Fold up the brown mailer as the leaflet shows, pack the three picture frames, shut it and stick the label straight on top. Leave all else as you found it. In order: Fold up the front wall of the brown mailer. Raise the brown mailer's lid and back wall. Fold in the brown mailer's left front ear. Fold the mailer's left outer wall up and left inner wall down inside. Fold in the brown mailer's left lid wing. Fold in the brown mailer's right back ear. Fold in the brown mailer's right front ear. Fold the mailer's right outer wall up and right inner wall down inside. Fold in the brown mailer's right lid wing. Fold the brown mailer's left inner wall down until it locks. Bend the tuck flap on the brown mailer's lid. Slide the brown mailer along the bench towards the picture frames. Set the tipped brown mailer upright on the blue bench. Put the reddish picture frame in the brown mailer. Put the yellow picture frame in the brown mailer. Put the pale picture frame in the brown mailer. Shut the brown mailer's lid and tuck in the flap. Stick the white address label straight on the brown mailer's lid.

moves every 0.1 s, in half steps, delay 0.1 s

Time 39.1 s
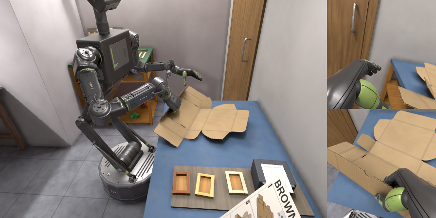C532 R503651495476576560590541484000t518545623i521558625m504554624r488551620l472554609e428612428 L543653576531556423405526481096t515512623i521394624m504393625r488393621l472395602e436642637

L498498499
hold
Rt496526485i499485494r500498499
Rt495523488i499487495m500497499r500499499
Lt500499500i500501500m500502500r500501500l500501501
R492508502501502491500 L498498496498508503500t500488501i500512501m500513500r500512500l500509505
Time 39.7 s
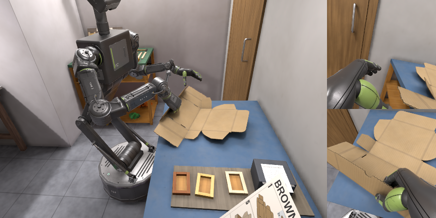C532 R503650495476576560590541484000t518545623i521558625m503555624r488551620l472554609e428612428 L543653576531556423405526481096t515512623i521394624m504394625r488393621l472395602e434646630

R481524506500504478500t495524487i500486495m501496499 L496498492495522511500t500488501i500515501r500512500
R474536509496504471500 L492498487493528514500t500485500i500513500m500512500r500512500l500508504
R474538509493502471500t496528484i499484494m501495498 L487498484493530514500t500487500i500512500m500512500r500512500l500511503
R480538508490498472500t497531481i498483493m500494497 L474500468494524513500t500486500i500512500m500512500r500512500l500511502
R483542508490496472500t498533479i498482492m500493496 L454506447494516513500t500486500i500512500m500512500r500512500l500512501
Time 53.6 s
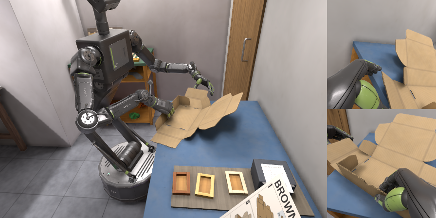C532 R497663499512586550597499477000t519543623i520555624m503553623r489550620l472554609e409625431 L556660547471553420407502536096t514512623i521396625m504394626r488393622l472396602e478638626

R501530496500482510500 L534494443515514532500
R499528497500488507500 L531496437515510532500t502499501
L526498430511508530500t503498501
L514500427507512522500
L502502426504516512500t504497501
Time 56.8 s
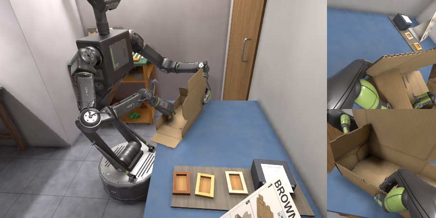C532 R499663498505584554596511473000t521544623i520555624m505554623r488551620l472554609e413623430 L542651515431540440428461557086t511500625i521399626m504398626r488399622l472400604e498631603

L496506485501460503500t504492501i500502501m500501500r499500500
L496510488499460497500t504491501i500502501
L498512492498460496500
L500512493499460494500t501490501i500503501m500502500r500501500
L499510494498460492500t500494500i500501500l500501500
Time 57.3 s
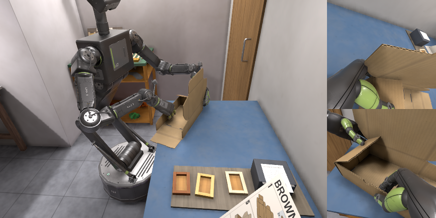C532 R498663498505584554596511473000t521544622i520555624m505554623r488551620l472554609e413623430 L543652511455540420413459529081t515496626i521402627m504398626r487399622l472401605e489637609

L498508496498460489500t500491500i500503501m500502500
L498508499497462486500t499491500i500503501m500502500r500501500
L497508501502464482500
L496508502507468483500t499492499i500503500m500503500l500501501
L496506502505478489500r500501500
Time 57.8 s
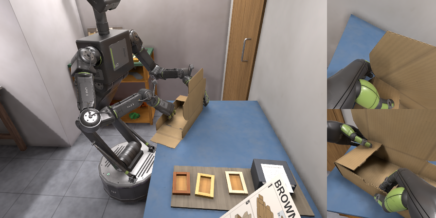C532 R499663498505584554596511473000t521544622i520555624m505554623r488551620l472554609e413623430 L544654510488542410405469498070t517488626i521406628m504401626r487401622l472402605e477646607

Lt498494499i500502500m500503500l500502501
Lt498492499i500503499m500505500r500501500l500505502
Lt498491498i500503498r500501500
L499502502502498497500t498487497i500505498m500505499r500502500
L497508501512492489500t498484497i500508498m500505499r500503500
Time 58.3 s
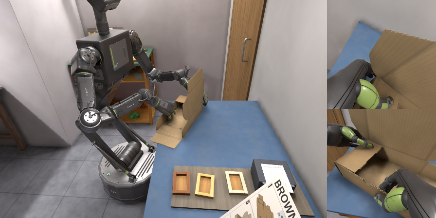C532 R499663498505584554596512473000t521544622i520555624m505554623r488551620l472554609e413623430 L544655510498545410404473489058t518483625i521412629m504407626r487402622l472406607e472649605

L499516502523486484500t498481495i500511498m500509499r500503500l500503501
L501522503530486482500t498480495i500512498m500511499r500503500l500509502
L504524505534486482500t498480494i500514498m500513499r500503500l500512501
L504526508536486486500t498482494i500513498m500513499r500504500l500512500e499502477
L506526509536486490500t499483494i499512498m500512499r500504500l500509500e519492486
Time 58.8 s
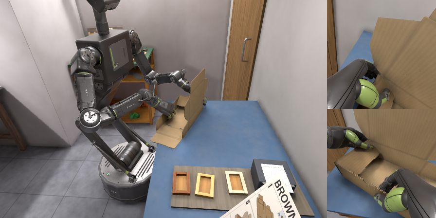C532 R498663498505584554596511473000t521544622i520555624m505554623r488551621l472554609e413623430 L544659510513560421403489476027t519464621i521426625m504418625r487406622l473416609e468651598

L506526509532488495500t499486495i499512497m499512498r500504500l500506500e520492489
L503524509526490498500t498496500i499507499m499509499l500505500e512496486
L502520508521490497500t497505503i500501500m499505499r500502500e514496490
L502520508520490499500i500498501m500503500l500501500e522490496
L502516508521490502500t499500500i500500499m501500500r500499500l500499500e521490490
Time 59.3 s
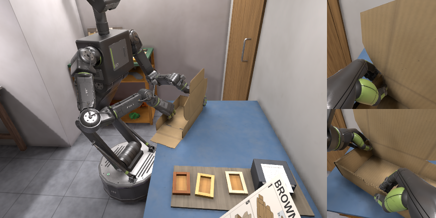C532 R498663498505584554596511473000t521544623i520555624m505554623r488551621l472554609e413623430 L546663511525577442406504466013t519458620i521433624m504426625r487412622l473427609e474649594

L503510507519490501500t500495497i500502499m500498500r500501500l500499500e522490486
L503510507519488501500t500494497m500499500r500504500l500501500e526488486
L504510508519488501500t495514504i499496501m499504500l500505500e521488483
L503508509519486501500r500505500e511492476
L499504509517486500500m500504500r500505500l500505500
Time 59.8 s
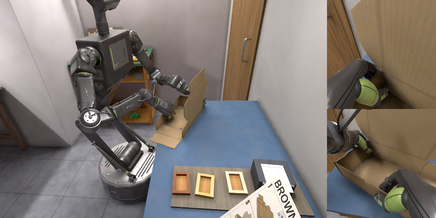C532 R498663498505584554596511473000t521544623i520555624m505554623r488551621l472554609e413623430 L547666513529586458410510458020t519464622i521430625m504428625r487415622l473429609e479646589

L497500505514486500500t497505501m500504500r500505500l500505500
L497500505514486500500i500499500m500504500r500505500l500505500
L498502503514484500500t498501500m500504500r500505500l500505500
L499502502511484498500t498501500m500504500r500505500l500505500
L498502499508484498500i500499500m500504500r500505500l500505500
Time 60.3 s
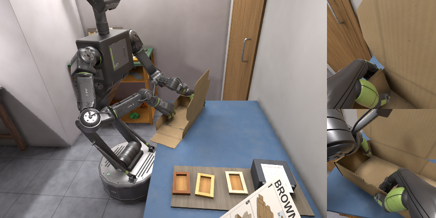C532 R498663498505584554596511473000t521544623i520555624m505554623r488551621l472554609e413623430 L546667514534591475416517448028t517474624i521427625m504434625r487423622l473437609e480645581

R493526503498500503500 L500500500510482500500m500504500r500505500l500505500
R492526502491500492500 L500500500510476500500m500504501r500506500l500505500
R491526503485502480500 L498500499507472500500m500504501r500506500l500505500
R493526503482502473500 L500500500503480499500i500499500m500505500r500506500l500504500
R493524503482502473500 Lm500506500r500506500l500503500
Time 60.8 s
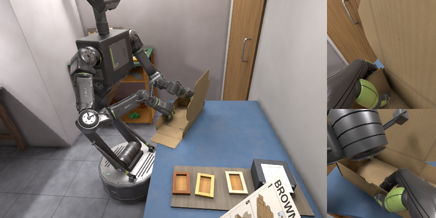C532 R498663498514586550596500473000t521545622i520556624m505554623r488550620l472554609e410625431 L546667514538592488427522435026t516475625i521426625m504440626r487431622l473444609e479643572

R496524502486502485500 Lt500491498i500503500m500503498r500506500l500492500
Rt500532481m500492497r500498499 Lt502475492i500512498m500506496l500490500
Lt504462484i500519495m501509494
Lt504466484i500517495m501512494
L502498501t503470485i499515495m501516493r500502500l500502500
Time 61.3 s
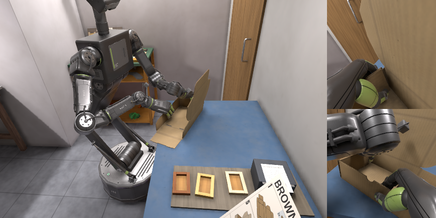C532 R498663498527586543595483474000t522546622i520558625m505554623r488549620l472554609e405629433 L546667514539592490430522433009t516463622i521435623m504442625r487439622l473437609e479643571

R501524498 Lt502477489m501517493r500503500l500503500
L502498501500500500500t502476488i499515495m501517492r500504500l500504500
Lt501481492i500512497m500516493l500503500
L501502498497502493500t499485494i500507498m496511495
L499508497494502481500t498486495i500506499m496510496
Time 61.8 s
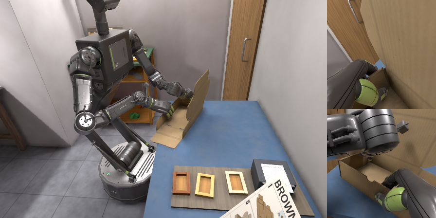C532 R498663498527586543595483474000t522547622i520558625m505554624r487549620l472554609e405629433 L546667515539592490430523432003t518460621i521439623m508444625r487443622l473441609e479643571

L498514499491504474500t498489496i500505499
L498518503488506475500t499493497i500504498m501511495
L498522503489506480500t499495498i500504498
Lt501491497i500502499m501507497
Lt501492497m500506497
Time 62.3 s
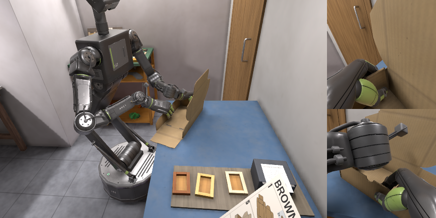C532 R498663498527586543595483474000t522547622i520558625m505554624r487550620l472554609e405629433 L546666514552584485432530433005t516461622i520437624m504444626r487443622l474442609e477645575

Lt501493497i500502499
Lt500494498
Lt500495498
Li500502500
L501528503t500496499i500501500m501506498
L499534504t500497499
L499538504t500497499e491510523
Lt500497499
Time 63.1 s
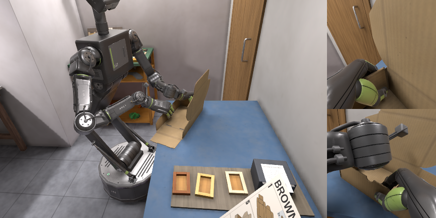C532 R498663498527586542595483474000t522547622i520558625m505554624r487550620l472554609e405629433 L546666514551585485431530434006t516460622i520435624m504443627r487443622l474442609e477645575

Lt500498499
hold
Li500501500
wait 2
L502526504493498495500t501488496i500506498m500509496
L503516502497496508500t502476489i500513496m500513494
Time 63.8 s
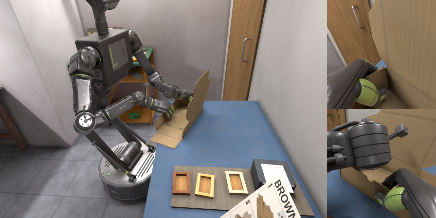C532 R498663498527586542595483474000t522547622i520558625m505554624r487550620l472554609e405629433 L546667514550585485431529434006t517460622i520435625m504443627r487443622l474442609e478645575

L504506501501494513500t503471484i500517494m501515493
R501524498499502504500 L506496499504494515500m502515492
R498524499497502501500 L504494501502496511500t502472484i500517494m502517492r500502500l500502500
R497524501494502498500
R497524501493502500500 L503496499t501471483m497518491
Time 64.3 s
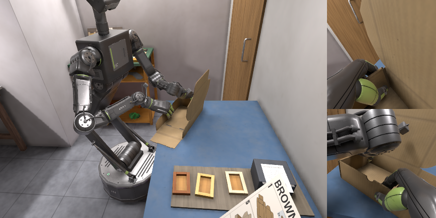C532 R498663498529586542595480474000t522547622i520558625m505554624r487550620l472554609e404629433 L546667515538592491430522432002t519458622i522438624m509443627r487444622l473443609e479642570

R497524501498502503500
hold
hold
hold
L501504498496502488500t499476488i498511497m496516492
L500510500493504476500t498482491i498507498m496514493
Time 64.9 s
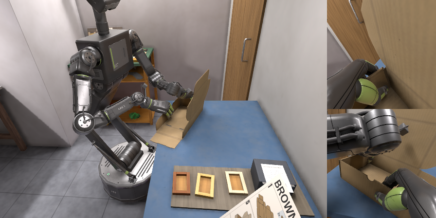C532 R498663498531586541594478475000t522548621i520559625m505554624r487550620l472554609e402630434 L546667515539592491431523432002t520458622i522438624m509443627r487445622l473444609e479642570

L499514502488506472500t498486494i499506498m496513494
L499518504487506477500t499489495i500505498m498512494
L499522504490504483500t499490496m500510495
Lt500491497i500505499m502509496
Lt500492497i500504499
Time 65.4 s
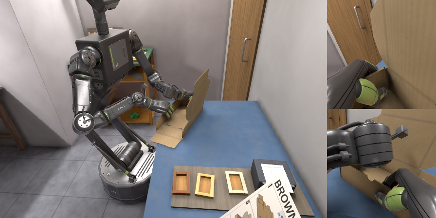C532 R497663498531586541594478475000t522548621i520559625m505555624r487550620l472554609e402630434 L546666514552584485432530433004t517459622i521436624m503444627r487445622l473444609e477645575

Lt500493497m501509496
hold
Lt500494498
L499524504i500503499m500508496
L499530504t500495498
L499538504i500502499
Lt499496499
hold
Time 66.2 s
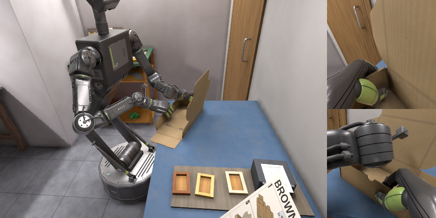C532 R497663498532586541594477474000t522548621i520559625m505555624r487550620l472554609e403630434 L546667514551585486432530433005t517460622i520436625m503444627r487445622l473444609e477645574

Lt499497499
L498538506489502485500
Lm501508497
hold
Lt499498499i500502499m501506497
L500538507491500484500t500499500i500501500m500502499
L500540507492500483500t500501500i500499500m500499500r500499500l500499500
L502540508494502481500t500503500i500497500m500497500r500496500l500496500
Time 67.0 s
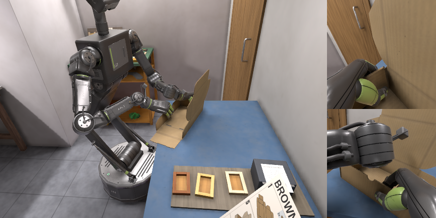C532 R497663498532586541594477475000t522548621i520559625m505555624r487550620l472554609e402630434 L546667514551585486431531434006t517460623i520435625m503443627r487445622l473444609e477645574

L502542508t500504500i500496500m500496500r500496500l500496500
L502542508492498483500r500497500l500497500
L503542509491498484500t499503500i500499500m500495499r500494500l500494500
Lt499504501i500502500m501495498r500494500l500494500
Lt499505501i500505500l500495500
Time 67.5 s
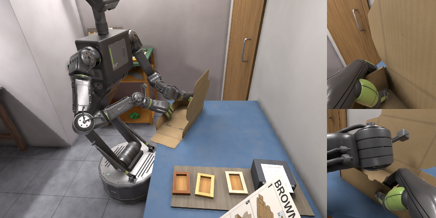C532 R497663498532586540594477475000t522549621i520559625m505555624r487550620l472554609e403630434 L545667514552584487431533436016t517465623i520431625m503437627r487438622l473437609e477645574

L502538508t499504501m501499499
L502524508487498487500t499503501i501503501l500499500e494508523
L501508506486498488500i501503501
L501492506485498487500
L499480504486500488500i500504499
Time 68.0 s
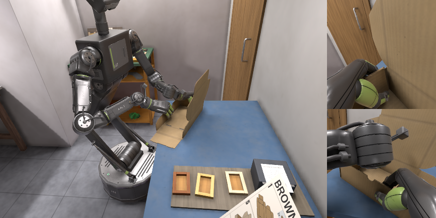C532 R497664498531586541594478475000t522548621i520559625m505555624r487550620l472554609e402630434 L545666514552584486432531434020t515470624i521434626m504435625r487435622l473433609e477645575

L501482503
hold
L500498500
hold
L499498502497502501500t500506500i500496499m500495500r500494500l500494500
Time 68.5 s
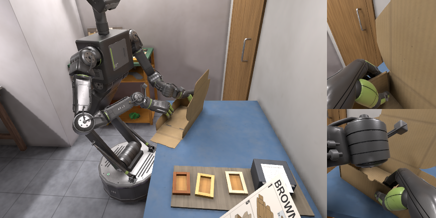C532 R497664498531586541594478475000t522548621i520559625m505555624r487550620l472554609e402630434 L545663515556581481433531433020t515470624i521436626m504435625r487435622l473433609e477646577

L496494509494510508500t500511500i500489499m500490500r500489500l500489500
L490486518493518514500i500488499
L485468526493526510500t500506500i500492500
L482452529491530506500i500498501
L487444533485528504500e510498570
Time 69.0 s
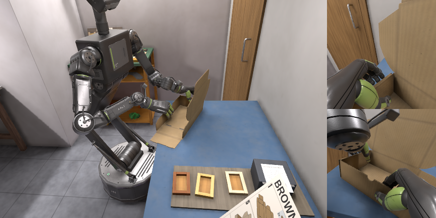C532 R497664498531586541594478475000t522548621i520559625m505555624r487550620l472554609e402630434 L542658518546583469421523442041t515481624i521424625m504425625r487425622l473422609e477647585

L498444535478522507500e511494568
R504524498503500517500 L531460543472516505500i500501500e510490570
R504528498508496527500 L564478548471512504500e511486573
R505530496512492532500 L584492550471510504500e513482570
R502532497512492532500 L589492547472512502500e516476562
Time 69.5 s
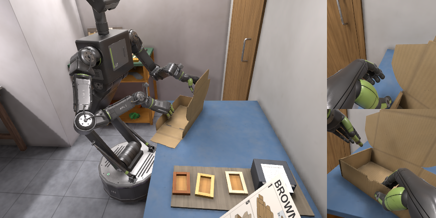C532 R497664498522586545596487477000t522548621i520559625m505555624r487550620l472554609e405628432 L549647528536575444412507454042t515482624i521425625m504425625r487424622l473422609e479645604

L590488525476516500500e525474541
R498532499501500513500 L589482498477520499500e538470516
L587480472481522496500e549468495
L577476458485526494500
L531474448488530497500
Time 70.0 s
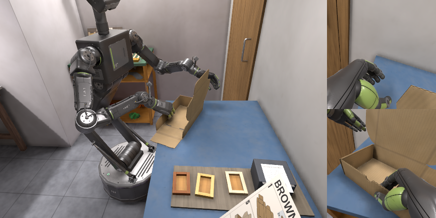C532 R498664498513586550598496480000t523547622i520559625m505555624r487550620l472554609e409624429 L571642528524561424405500469042t515482624i521425625m504425625r487424622l473422609e488637613

L481474450491530496500
L452486472496522499500
L445498496498516499500
L442504507500512500500
L441504505500512500500t501502500
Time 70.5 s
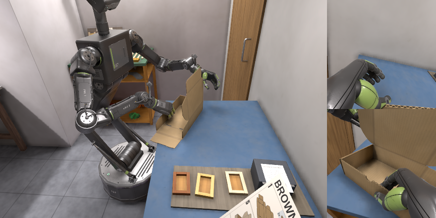C532 R498664498513586550598496480000t523547622i520558625m505555624r487550620l472554609e409624429 L563638521508556417400500490040t514480624i521425625m504425625r487424622l473422609e491634615

L438504491500520500500e489492534
L442506475500530500500t501503500
L464506464502534501500
L487504459502538501500t501504501i500501500m500501500r500503500l500503500
L497502459500538500500t502500501i500504500m500502500
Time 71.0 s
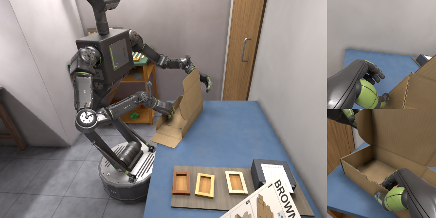C532 R498664498513586550598496480000t523547622i520558625m505554624r487550620l472554609e409623429 L550639517489556418401500514034t513474623i521425625m504425625r487424622l473422609e491631622

L495502461500538500500t502492499i500507499m500504499r500505500l500505500
L494500459500536500500t504478494i499513497m500507498
L493498457500530500500t504475491i499515496m500509497r500505500l500505500
L491500460500518500500t505474489i500516496m500510498r500505500l500505500
L491500467t504479490i500517495m500507498
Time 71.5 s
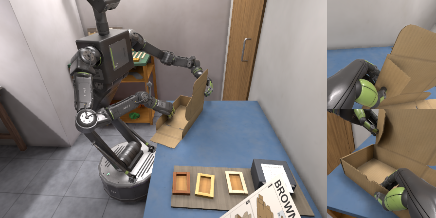C532 R498664498513586550598496480000t523547622i520558625m505554624r487549620l472554609e409623429 L547640506463556426410500545003t514454618i520437623m504436623r487432622l473430609e501623615

L491498474t504483492i500517494m500507498r500504500l500504500
L492498483t503489496i499514496m500505499r500503500
L507500515503498499500t501497499i500504499m500502500r500499500l499500500
L522504549507496497500t501501500i500498500m500499500r500497500l500496500
L540506576509492497500t500503500i500496500m500496500r500495500l500494500e498478549
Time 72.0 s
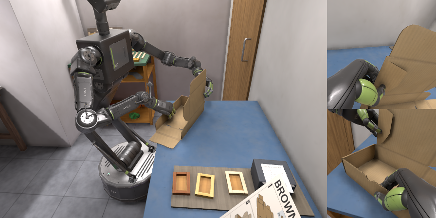C532 R498664498514586550598496480000t523547622i520559625m505555624r488549620l472554609e409623429 L548640506464557426410500544002t515454619i521438624m504436624r487435622l473433609e502623614

R493530503 L543506583509492497500t499504500i500495500m500495500r500493500l500493500
L526502554t499517504i500491501m500492501r500491500l500492500
L509500518t500520505m500493501r500494500
Lt501519504i500494501m500495501
Lt501512503m500497501
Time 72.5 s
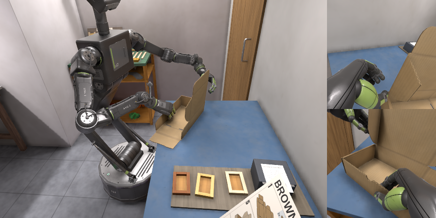C532 R498664498514586550598496480000t523547622i520559625m505555624r488549620l472554609e409624429 L554641519468561428409500541032t514474623i521426625m504427624r487424622l473422609e501619623

hold
Lt500503500
Lt500502500
Rt498518491i500487495m500495498 L483500508504502498500t500496500i500504500m500505500r500506500l500504500
R492526504t500502500i500499500m500499500r500499500 L448502523511510495500
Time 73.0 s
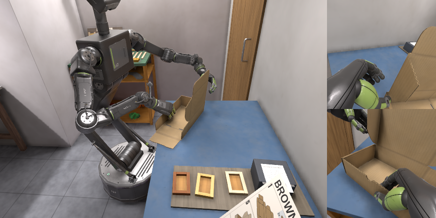C532 R498664498513586550598496480000t523547622i520559625m505555624r488549620l472554609e409624429 L554641519468562428409500541040t515481624i521425625m504425625r487424622l473422609e501619623

R492524504t500498500i500502500m500502500r500502500l500502500 L420504535516518491500i500504500l500504500
R494516505t499496500i500503500m500504500r500504500l500505500 L411504538516522491500t501492499i500503500l500503500
R495502504t497487501i500508500m500509500r498514500l500512500 L408504529517520490500t500499500m500501500
R495494504t494475502i500518499m500518500r499526501l499516501 L409502506518520488500t501492498i500504499m500503499
R497474501t494478502i501517499m500516501r501518501e510484492 L410504479518518488500t500503500i501500500m500501500
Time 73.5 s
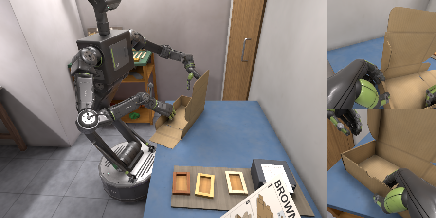C532 R497666498510587549598500479011t522539623i520567626m504563624r486559620l472563609e409624429 L533643527464574443416500554027t515473624i521431625m504431625r487430622l473428609e496615635

R501438498t495486501i501506500m500509501r501510501l500511500 L417504455518516488500i500499500
R499414494i501497500 L420508443519516486500i500498501m500499501
R495412489502502501500t498498500m500499500r500501500 L425514444516514487500
R491430470508508498500 L440524454511510491500
R485462437516516494500 L463542470506506495500
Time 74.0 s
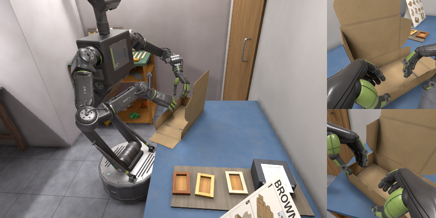C532 R497647495512585551597500477040t516520624i521575625m504574625r487574621l472576609e411616424 L511647515466586462425500566030t515476624i521431626m504431626r487430622l473428609e499621624

R477488409523522491500 L482552483t500496501i500506500m500506500r500506500l500505500
R475496398526524491500 L495546494
R480498399527526489500 L498536499t500495500i500506500m500506500r500506499l500505500
R485502402524526490500 L501532503t500494500i500506500m500506500r500506499l500505500
R492508412523520491500 L501526503t500495500i500506500m500506500r500506500l500505500
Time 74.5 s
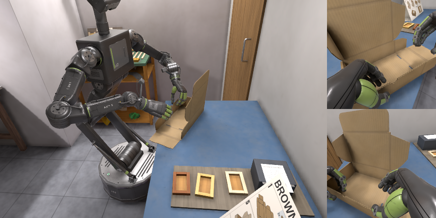C532 R493646472530572563590500457040t516520624i521575625m504574625r487574621l472576609e390606419 L509658512466587463426500567019t515471625i521437626m504437626r487437622l473433609e496625622

R505516429521512490500 L501512503t500495500i500506500m500506500l500505500
R515520440520504489500e504474491 L499502502t500495500i500506500m500506500r500505500l500505500
R517518451517502490500 Lt499494500i500507500m500506500r500505500l500505500
R515512464512502493500e517482492 Lt499494499i500506499m500505499r500505500l500505500
R510508478508502496500e511498498 Lt500497499i500503499m500502499r500508500l500508500
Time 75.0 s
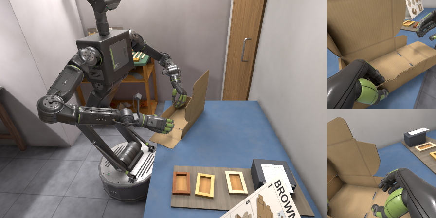C532 R496650454541556572587501450040t516520624i521575625m504574625r487574621l472577609e386597416 L509660512466587463426500567001t515464625i521447626m504448626r487446622l473442609e495627622

R510508482505502496500 Lt502484494i499509496m501504498r500507500l500508500
R509508484505502496500 Lt504470485i498517492m501507496
R506506485505502496500 Lt505461478i498523488m501510494
R506506485505500496500 Lt505463479r501506497
R509508484505500496500e501532513 Li497524488r502507497l500501500
